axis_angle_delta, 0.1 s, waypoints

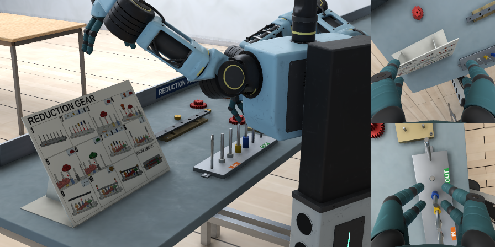R 365 -65 112, 10 -29 -95, -95 -30 -1, 29, tips 19 -23 131, 19 23 131, -19 22 131, -19 -22 131. L 431 382 388, 0 0 -100, 0 -100 0, 112, tips 19 66 131, 19 -66 131, -19 -66 131, -19 66 131. Base. Camera -1076 1028 733, 81 -48 -34, -51 -86 0

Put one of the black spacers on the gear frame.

right position: 1.0 -1.1 6.1; rotation: 0.30 0.07 -0.95 15.0; gripper: 2.9; thumb: 0.0 -0.1 0.0; index: 0.0 0.0 0.0; middle: 0.0 0.0 0.0; ring: 0.0 0.0 0.0
left position: 0.0 -0.1 0.0; rotation: 0.81 -0.59 0.00 0.1
base: 0.0 0.1 -0.1
